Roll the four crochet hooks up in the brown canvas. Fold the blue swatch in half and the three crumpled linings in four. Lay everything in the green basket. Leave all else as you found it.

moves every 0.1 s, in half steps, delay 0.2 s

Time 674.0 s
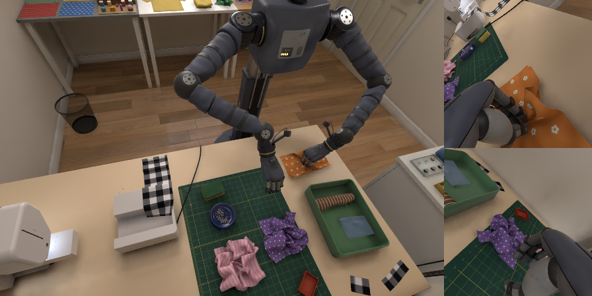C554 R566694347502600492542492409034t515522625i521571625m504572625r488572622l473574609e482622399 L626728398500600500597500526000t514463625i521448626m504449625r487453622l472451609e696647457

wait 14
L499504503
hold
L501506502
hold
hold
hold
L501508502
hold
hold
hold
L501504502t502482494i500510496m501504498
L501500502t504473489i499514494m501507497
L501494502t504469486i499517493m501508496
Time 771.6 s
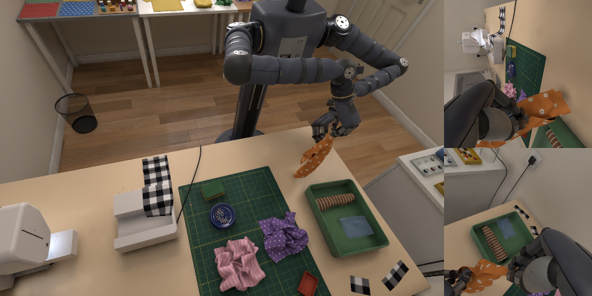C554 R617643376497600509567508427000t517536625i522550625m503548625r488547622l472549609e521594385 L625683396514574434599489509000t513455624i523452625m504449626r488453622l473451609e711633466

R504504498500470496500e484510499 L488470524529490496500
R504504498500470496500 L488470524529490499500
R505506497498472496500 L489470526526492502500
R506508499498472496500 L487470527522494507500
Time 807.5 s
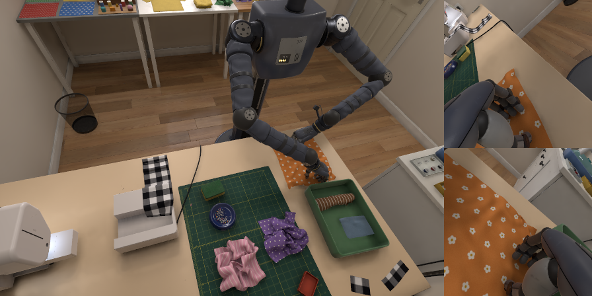C554 R630729376502600493598499518033t515523624i521570626m504571626r487571622l472573609e536651393 L620729426500600499598501520033t515477624i521430626m504429626r488429622l473426610e705650470

Rt500505500i500493500m500494500r500494500l500495500 Lt500496500i500507500m500505500r500505500l500505500
Rt500504500i500492499m500494500r500494500l500495500 Lt500496500i500507500m500506500r500505500l500505500
R495508498t500504500i500492499m500494500r500494500l500495500 Lt500496500i500507499m500506500r500505500l500505500
R495508498t500504500i500491499m500494500r500494500l500495500 Lt500496500i500508499m500506500r500506500l500506500
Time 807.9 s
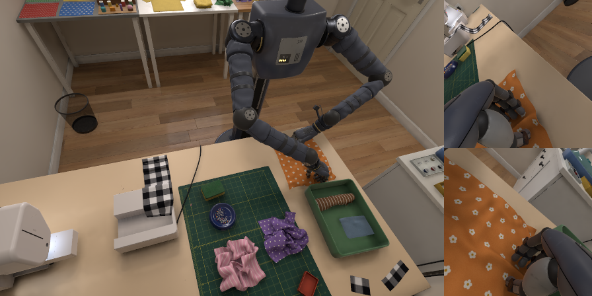C554 R631728376502600493598499518020t515529624i521566626m504563626r487563622l472566609e536651393 L620729426499600499598501520020t515472624i521437626m504437626r488436622l472433610e705650470

Rt500505500m500494500r500494500l500495500 L503506501t500496500i500507500m500506500r500505500l500506500
Ri500495500m500494500r500494500l500495500 Lt500496500i500505500m500505500r500506500l500506500
Rt500505500i500494500m500494500r500494500l500495500 Lt500495500i500506500m500506500r500506500l500506500
Rt500505500m500494500r500494500l500495500 Lt500495500i500506499m500506500r500506500l500506500
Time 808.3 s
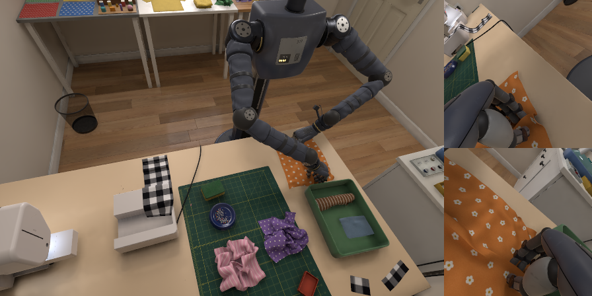C554 R630729376502600493598500518008t515533625i521557626m504556626r487555622l472559609e536651393 L620729426500600499598500520008t515468624i521446626m504444626r487442622l472440610e705650470

R497508499t500505500i500493500m500494500r500494500l501495500 Lt500495500i500506499m500506500r500506500l500506500
Rt500506500i500493499m500494500r500495499l501495500 Lt500495500i500505499m500506500r500506500l500506499
Rt500506499i500493498m500496499l500495500 Lt500494500r500505500l500506499
R497510499i499495499l500495500 Lt500496499i500502499m500502499
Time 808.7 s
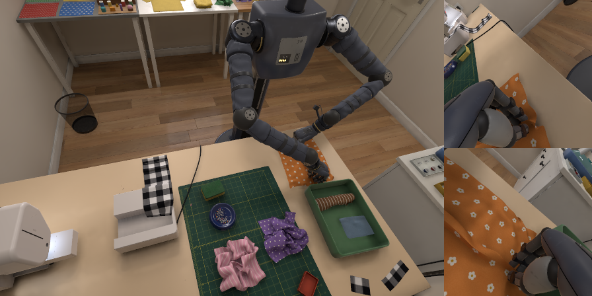C554 R630728376502600493598499518000t515537625i522553626m504550627r487548622l472553609e536651393 L620729426500600499598500520000t515465625i521450625m504450626r487450622l472447610e705650470

Rt501509497i499495498m500496497l500497500 Lt501490497i500504498m500503498
Rt501513496i499493497m500495497 Lt501485495i499507497m501504498
Rt501516495i499492497m501494497 Lt502483495i499508497m501505498
hold
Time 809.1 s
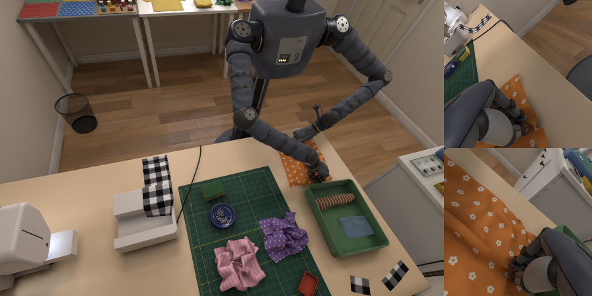C554 R630728376502600493598500518000t515537625i521550625m504548626r487547621l472549609e536651393 L620729426500600499598500520000t515465625i521452625m504452625r487453622l472451609e705650470

R497508499m501495498
hold
hold
Lt501484495
hold
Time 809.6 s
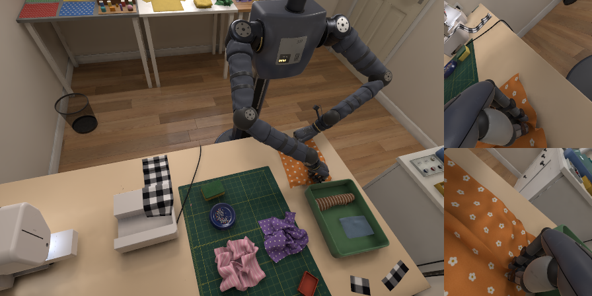C554 R630728376501600493598500518000t515537625i521550625m504548626r487547621l472549609e536651393 L620729426500600499598500520000t515464625i522452625m504452626r487453622l472451609e705650470

hold
hold
hold
hold
hold
Ri499492497
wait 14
R497502499t502522492i499489496m500494496 L502500499t502478492i498511495m500506497
R497494499t503524491i499488495m500493496 L503492501t502476491i498512495
R500484500t503525490 L503482501t503476491m500507497
R501476502 L501476502
R502474504 L499474503m501507496
R504474503 L499472503
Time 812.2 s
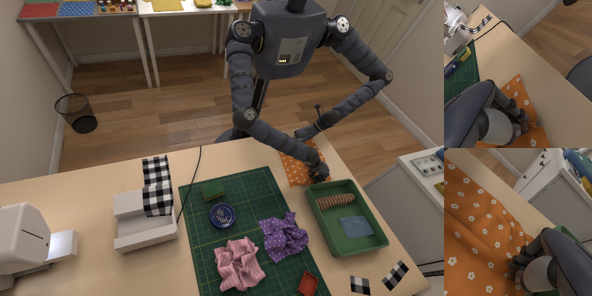C554 R630726377501600493598500518000t515539625i522551626m503548626r487547621l472549609e535649392 L621725427500600500598500520000t514463625i523452625m503453626r487453622l472451609e706649470

R506472503 L502470504
R507470505 L505470504
R510466506 L504468503
R509464504 L504466503
